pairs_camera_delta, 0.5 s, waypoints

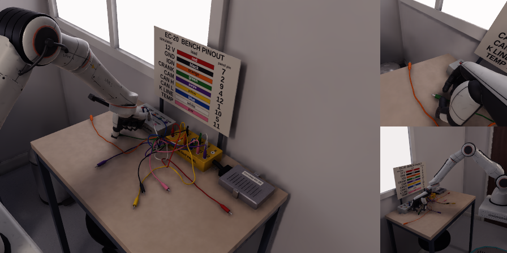R -287 24 1275, -35 72 60, 28 -53 80, 5, tips 24 48 154, 25 87 157, 9 62 105, -14 57 94, -30 56 85. Base. Camera 778, 6 -82 -57

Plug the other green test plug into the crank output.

position x=-4 y=+13 z=+11 rotation rx=+0.1 ry=-4.8 rz=-3.3 grip=+1 thumb thumb_x=+1 thumb_y=+0 thumb_z=+0 index index_x=+0 index_y=+0 index_z=+0 middle middle_x=+0 middle_y=+0 middle_z=+0 ring ring_x=+0 ring_y=+0 ring_z=+0 little little_x=+0 little_y=+0 little_z=+0 | base forward=+0 left=+0 turn_left=+0.0
